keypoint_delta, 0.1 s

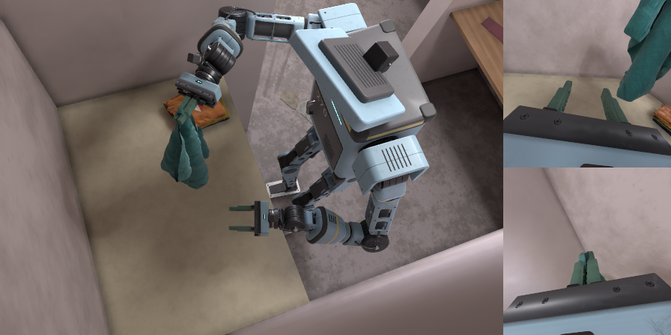R -77 1035 530, -47 3 -88, -87 18 46, 3. L 89 1441 372, -100 9 0, 0 1 100, 55. Base. Camera 1670, 10 93 36, 99 -11 0

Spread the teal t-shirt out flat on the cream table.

R500500500504499498496501502 B500500500
